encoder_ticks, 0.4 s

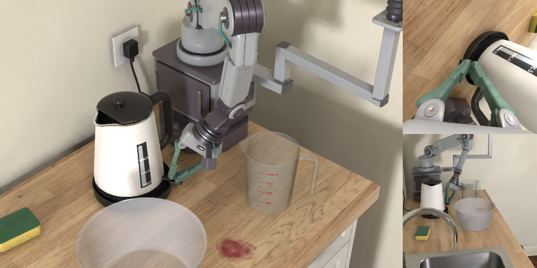R joints -55 61 141 66 -35 140, 227 126 965, 38 -38 -84, 47 -70 53, 0. Camera 1025 935 1924, -59 -54 -60, -67 74 -1
1419,2746,3656,2800,1645,3644,0

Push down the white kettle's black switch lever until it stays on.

1418,2744,3658,2799,1644,3645,0
